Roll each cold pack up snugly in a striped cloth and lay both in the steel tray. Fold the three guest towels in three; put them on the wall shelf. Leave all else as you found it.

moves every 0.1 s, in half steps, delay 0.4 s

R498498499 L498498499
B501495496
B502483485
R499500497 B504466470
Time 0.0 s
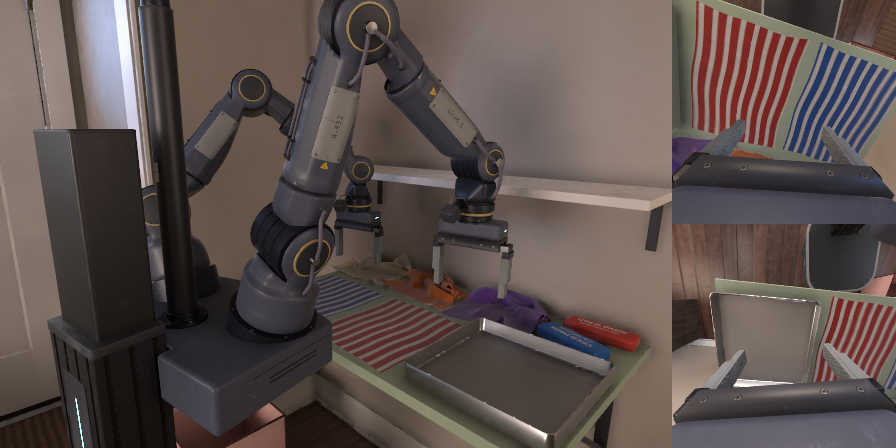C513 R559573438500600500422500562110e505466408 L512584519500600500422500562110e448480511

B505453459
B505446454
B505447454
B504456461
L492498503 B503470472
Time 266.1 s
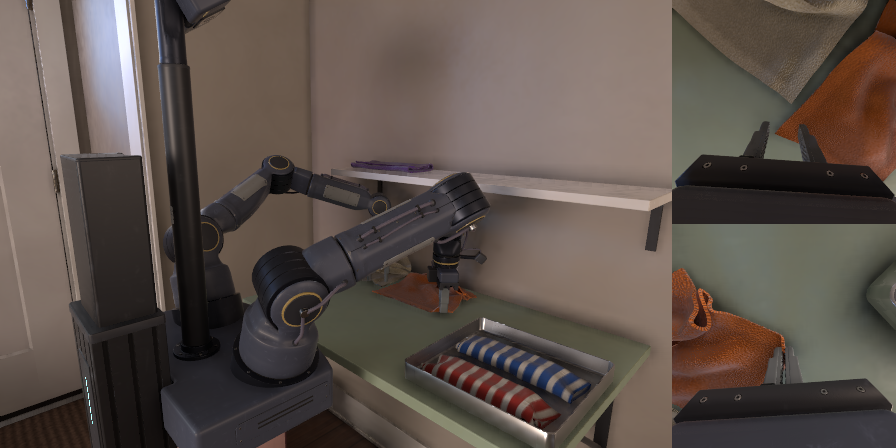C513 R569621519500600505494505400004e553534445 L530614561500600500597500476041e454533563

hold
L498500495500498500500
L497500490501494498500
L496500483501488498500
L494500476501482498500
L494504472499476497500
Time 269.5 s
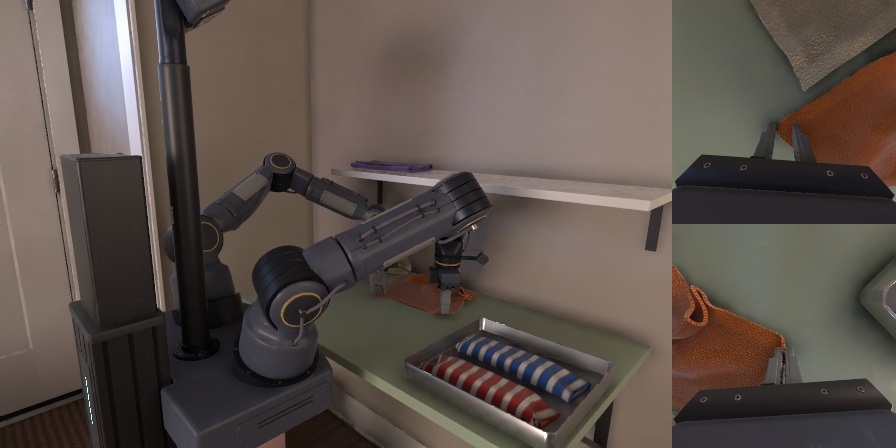C513 R570621517500600505494505400004e553533443 L530622554506600501599494510023e455531562

L504504500500500500497
L504502500
L503502499500500500495
L504504500
hold
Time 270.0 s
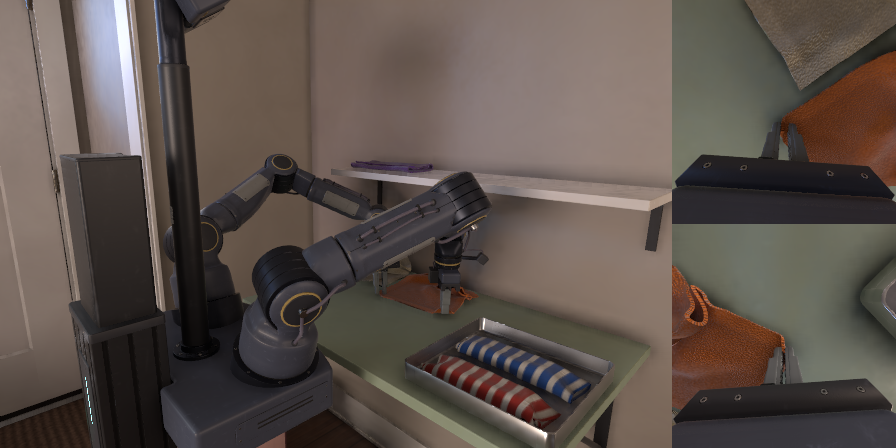C513 R570621518500600505494505400004e553533443 L531622554505600500599495510007e457532561

L502504501
L500504500
hold
hold
hold
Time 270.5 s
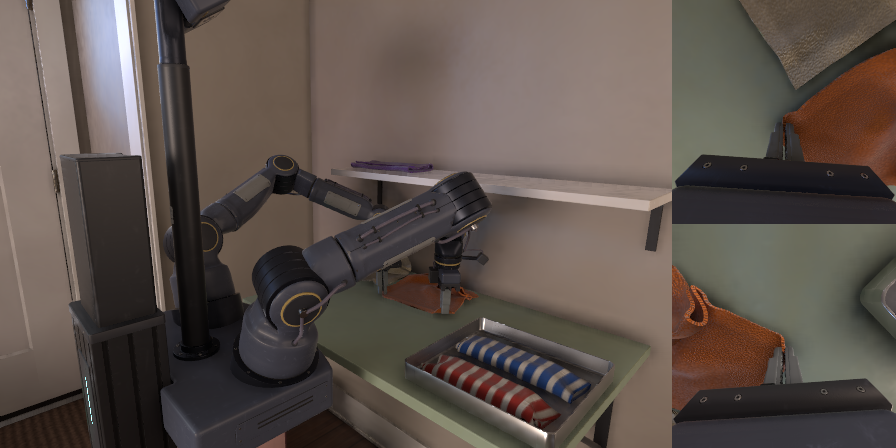C513 R570621517500600505494505400004e553533443 L533622554505600500599495510003e457532561

R499498497501500498500 L498502499503500499500
R497494497501500496500 L496498499
R495488496504500491500 L495492496508500497500
R493482495505500487500 L495486496510502495500
R492476493508500484500 L494474498514502492500
R490470492510502485500 L494466498514504490500
R490460492512502485500 L494458498515504489500
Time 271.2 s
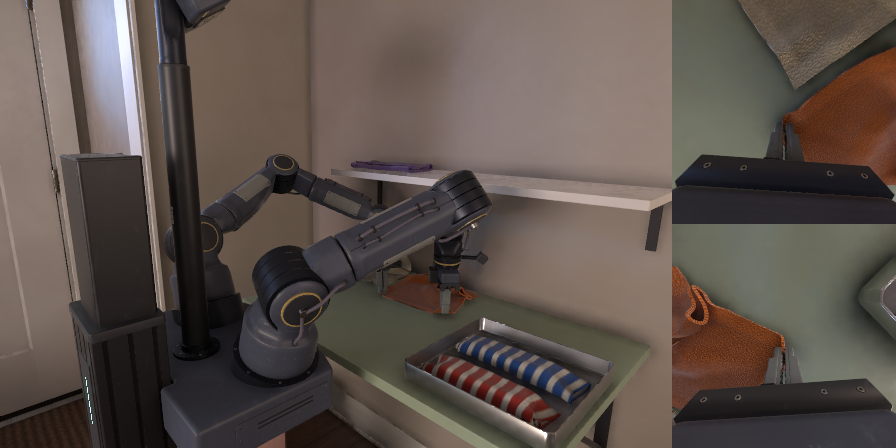C513 R570620517502600506495506400004e553532443 L533622554506600502599494510003e457532561

R489454494512502485500 L494452498514506486500
R489448494512502485500 L494444498514508486500
R489444494513502483500 L493442497514508486500
R489440494515500484500 L495440496514506486500
R489440494514500486500e476462467 L494438498514506486500
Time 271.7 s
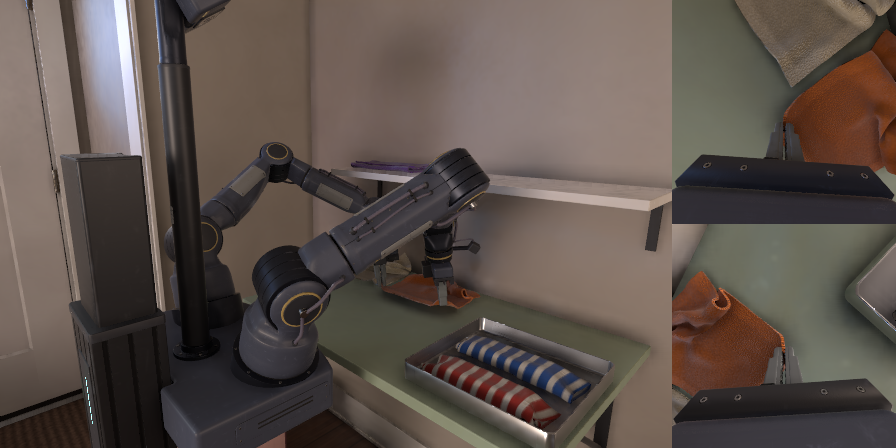C513 R568612516516598514495515401004e549523438 L532614553514598514599485505003e454523558

R490440492511500489500 L493438497512506490500
R488442491507500492500 L491440495510504491500
R488442491507500492500 L491442495509504493500
R488442493507502494500 L489442494508504495500e472478489
R488442493507500494500 L489442494508504495500
